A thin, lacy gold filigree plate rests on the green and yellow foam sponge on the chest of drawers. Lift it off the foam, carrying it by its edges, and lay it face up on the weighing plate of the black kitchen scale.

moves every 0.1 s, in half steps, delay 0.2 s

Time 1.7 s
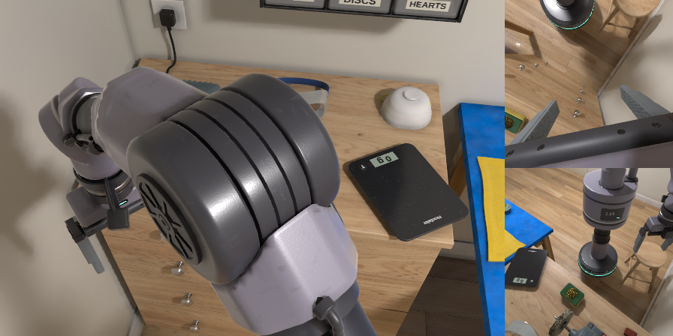C550 R451665348500600500419500442110e496558296

hold
R510500510500504500500
R524500527500508500500
R539502549500514500500
R554502567500520500500
R564504578500524500500
R568506580502524499460
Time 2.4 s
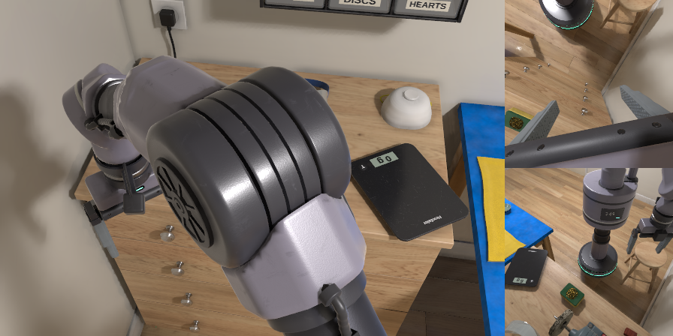C550 R457666356500600500414500449110e498559299

R566508581502524499460
R565510579502524499475
R565514579502524499500
R566518578502524499500
R565522579503524501500
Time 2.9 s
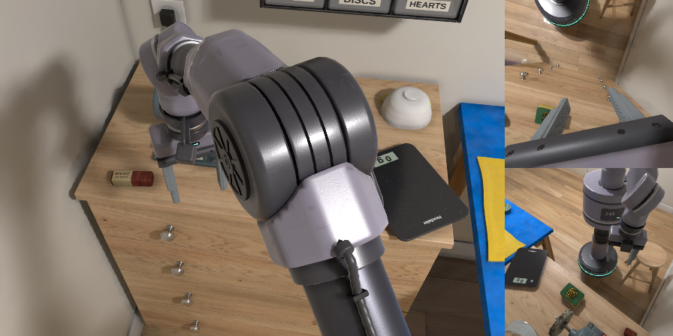C550 R475668378500600499405500470070e505566311

R564526578503524501500
R562532576502524499500
R560540575502524499500
R555554569503524501500
R551566562503524501500
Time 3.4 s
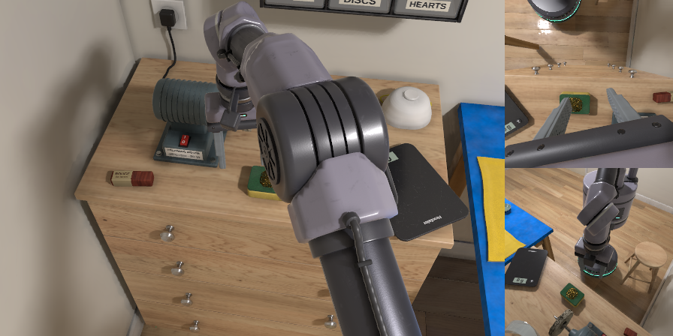C550 R493675399500600499400500493064e513581324

R539568549502520499500
R523568533503518498500
R511556519504514499500
R504540509503510501500
R501526504
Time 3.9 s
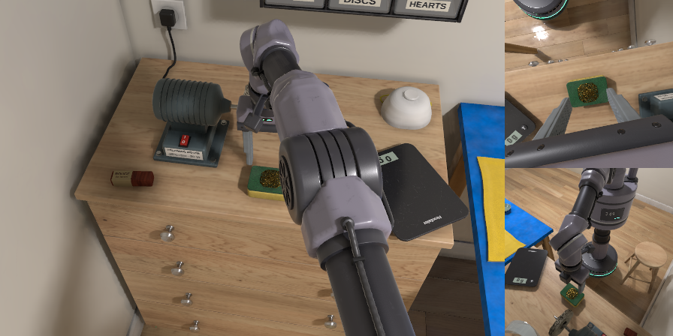C550 R503692411500600499401500513064e518607335

hold
hold
hold
R499502503500500500497
R503516505502502499500
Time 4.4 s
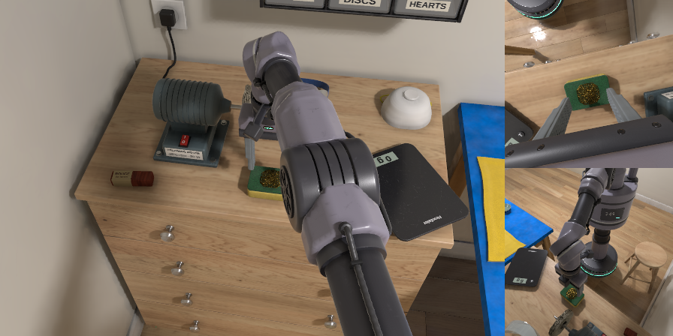C550 R504696412500600500401500516064e518612335

R507532507504502499500
R505536507
R501532504504500499500
R499528503504500499497
R498520501
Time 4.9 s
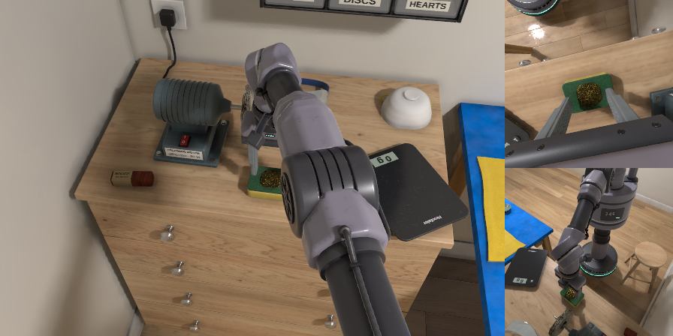C550 R505703413500600502401500517061e519615336

R500514500
R501510502
hold
R500502500500502500497
hold
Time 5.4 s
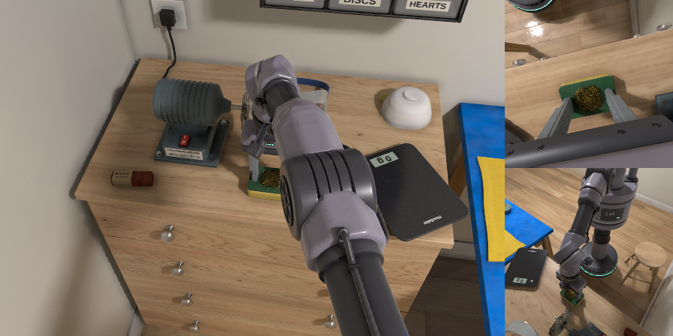C550 R505707413501600503401500517058e518617336

R500502500500500500497
hold
R501502502500500500497
hold
R500502500500500500497
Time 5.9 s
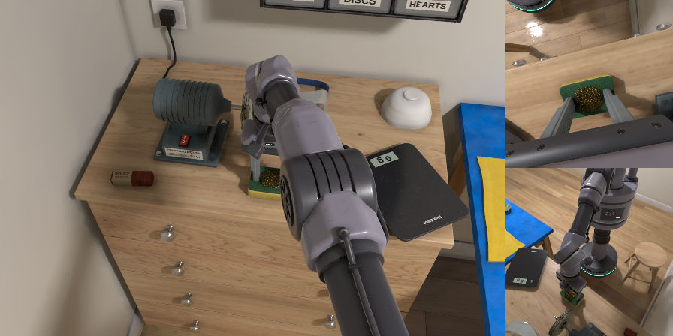C550 R505707413500600503401500517053e518617336

hold
R500502500500500500497
hold
hold
R498500501
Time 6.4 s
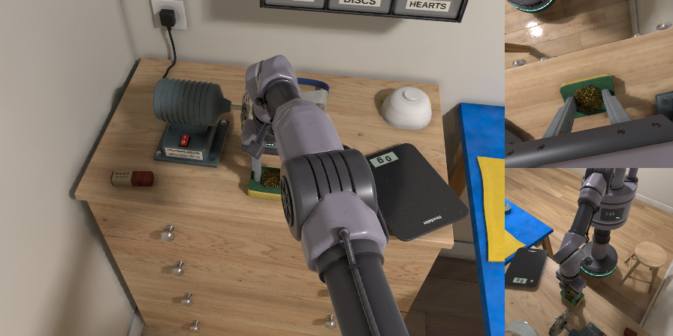C550 R505707413500600503402500517047e519617336

R498494501
R500486500
R500472500
R500462500
R502464499
R500470500
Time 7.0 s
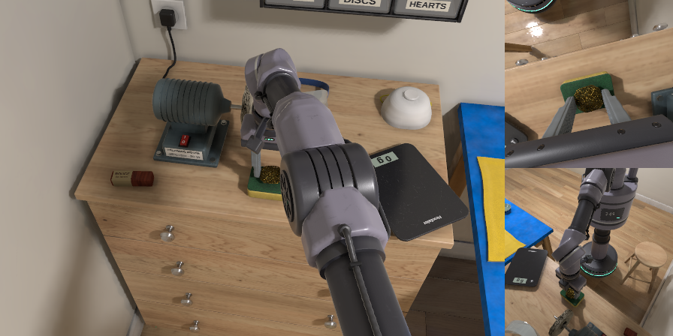C550 R505703413500600503402500517047e518614336

R500484500500500500500
hold
hold
R515498497
R531496496
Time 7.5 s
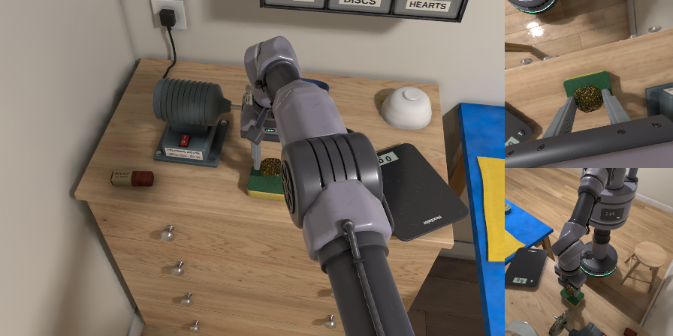C550 R505697413500600504401500517047e519609335

R551492493
R568492492
R584492491
R595492490
R597494489
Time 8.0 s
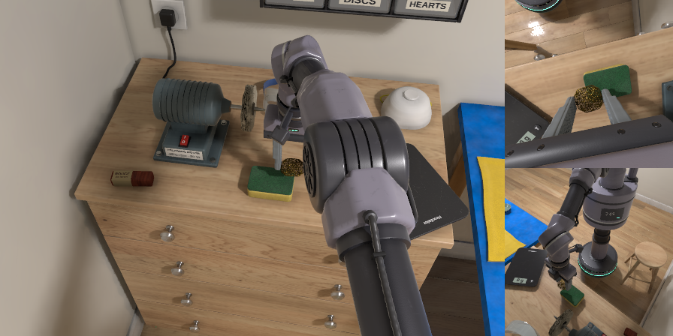C550 R518696412500600504401499517047e524602335

R599496488
R599496488
R599500488
R597502489
R598506490
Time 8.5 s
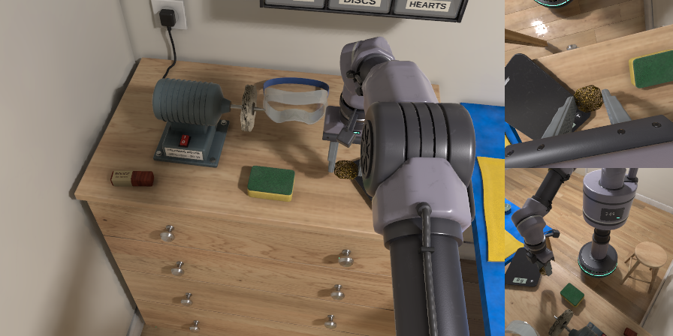C550 R545695409500600504401499517047e538595333

R598510490
R592518489
R578530490
R561538494
R537544497
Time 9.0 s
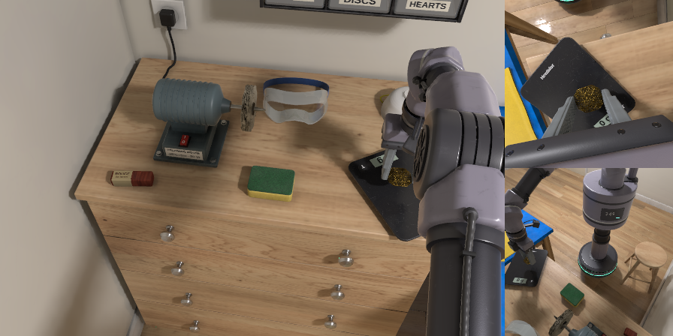C550 R571698406500600503401499517047e553598332

R516542499
R504532499
R500522500
R500514500
R501508502
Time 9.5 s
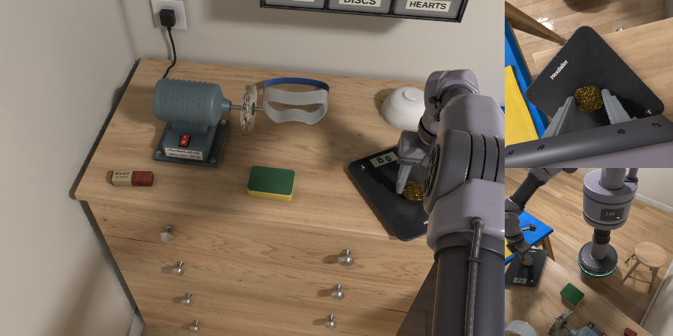C550 R578708405500600503402500517047e558607333

hold
hold
hold
R497500499500500500522
hold
R500500500
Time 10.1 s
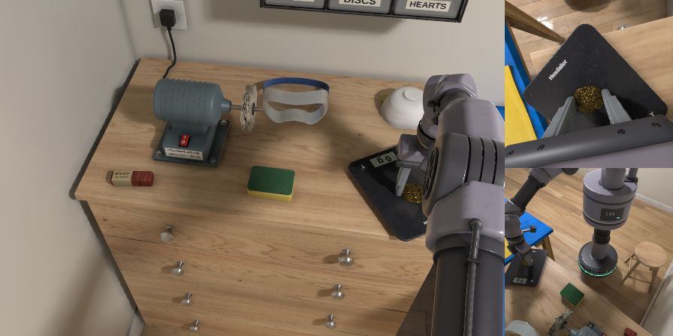C550 R578710405500600503401500517047e558608333

hold
hold
hold
R500492500
R500476500
